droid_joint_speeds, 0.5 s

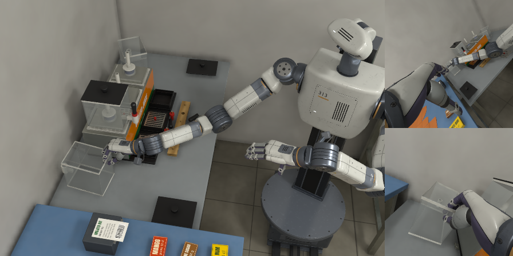R joints 47 32 3 49 -33 -54 70, 681 -704 169, 33 -42 -84, 17 -85 50, 0, tips 15 37 124, 24 52 125, 7 51 124, -11 43 56, -22 42 51. L joints 84 7 -42 69 97 -82 -30, 574 -88 458, 0 -36 -93, 0 93 -36, 96, tips 15 12 123, 21 -106 124, 4 -106 125, -13 -107 122, -28 -104 102. Torso joints 620. Base. Camera 1433 153 1527, -59 -35 -73, -52 85 1

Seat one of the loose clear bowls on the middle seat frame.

[-0.92, 0.15, 0.32, 1.23, 0.76, -0.18, -0.50, 1.00, 0.000, 0.000, 0.000, 0.000, 0.000, 0.000, 0.000, 0.000, 0.000, 0.000, 0.000, 0.000, 0.000, 0.000, 0.000, 0.00, 0.00, 0.00, -0.01, 0.00, 0.00, 0.00, 0.00, 0.000, 0.000, 0.000, 0.000, 0.000, 0.000, 0.000, 0.000, 0.000, 0.000, 0.000, 0.000, 0.000, 0.000, 0.000, 0.000, 0.000, 0.000, 0.000]
